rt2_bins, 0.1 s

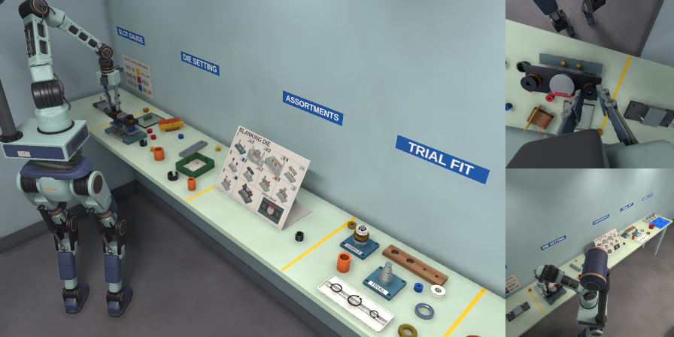R 438 -88 146, 1 0 -100, 20 98 0, 32. Base. Camera -1578 -991 1089, 84 8 -53, 10 -100 0

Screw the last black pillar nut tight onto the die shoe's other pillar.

0 128 128 128 128 128 141 253 128 128 128
